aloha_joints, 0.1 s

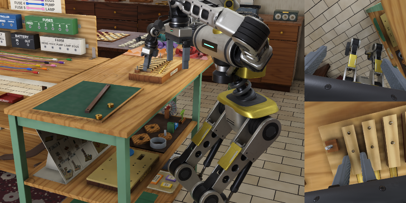R joints 80 133 -91 128 -97 71 42, 174 -529 822, 14 -14 -98, -71 -70 0, 21. L joints 125 46 -89 114 123 -103 72, 333 161 1040, 0 0 -100, 0 -100 0, 110. Torso joints 292. Base. Camera 906 1311 1371, -36 -86 -35, -92 38 1
[2.174, 0.795, -1.546, 1.985, 2.152, -1.802, 1.264, 1.00, 1.394, 2.323, -1.580, 2.231, -1.695, 1.234, 0.733, 0.19, 0.292, 0.000, 0.000, 0.000]

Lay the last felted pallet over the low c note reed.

[2.174, 0.795, -1.546, 1.984, 2.153, -1.803, 1.264, 1.00, 1.391, 2.316, -1.582, 2.228, -1.695, 1.238, 0.736, 0.33, 0.292, 0.000, 0.000, 0.000]
